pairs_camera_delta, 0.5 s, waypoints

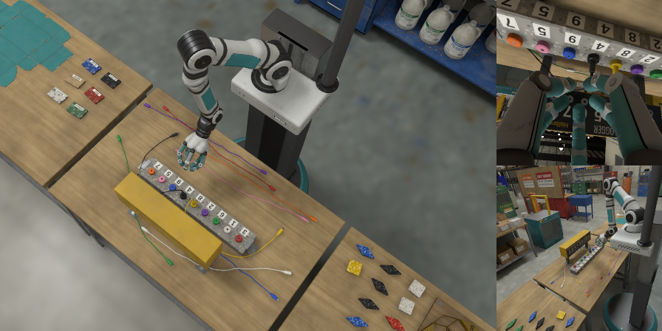R -247 -2 1964, -42 81 42, 35 57 -74, 28, tips 0 -22 146, 21 -7 147, 13 18 146, -13 18 146, -21 -7 146. Base. Camera 1965, 6 -42 -90

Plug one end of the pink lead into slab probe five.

position x=-3 y=-15 z=+20 rotation rx=-9.8 ry=+27.6 rz=+23.7 grip=+1 thumb thumb_x=+0 thumb_y=+0 thumb_z=+0 index index_x=+0 index_y=+0 index_z=+0 middle middle_x=+0 middle_y=+0 middle_z=+0 ring ring_x=+0 ring_y=+0 ring_z=+0 little little_x=+0 little_y=+0 little_z=+0 | base forward=+0 left=+0 turn_left=+0.0
